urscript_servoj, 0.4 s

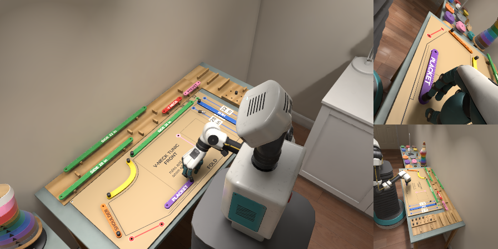R joints -16 21 131 54 -86 -50, 288 -174 40, 2 5 -100, 35 94 6, 20, tips 15 29 124, 24 64 125, 6 65 126, -10 40 66, -21 39 59. Torso joints 405. Base. Camera -65 522 1248, 32 -58 -75, -87 -48 0
servoj([-0.2800, 0.3697, 2.2798, 0.9389, -1.5060, -0.8697])
rq_move(202)
set_thumb([0.015, 0.029, 0.124])
set_index([0.024, 0.064, 0.125])
set_middle([0.006, 0.065, 0.126])
set_ring([-0.010, 0.040, 0.066])
set_little([-0.021, 0.039, 0.059])
set_torso([0.405])
set_base([0.000, 0.000, 0.0000])

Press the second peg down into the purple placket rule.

servoj([-0.2779, 0.5287, 2.3537, 1.0342, -1.4797, -0.7517])
rq_move(193)
set_thumb([0.015, 0.030, 0.124])
set_index([0.024, 0.069, 0.127])
set_base([0.000, 0.000, -0.0005])
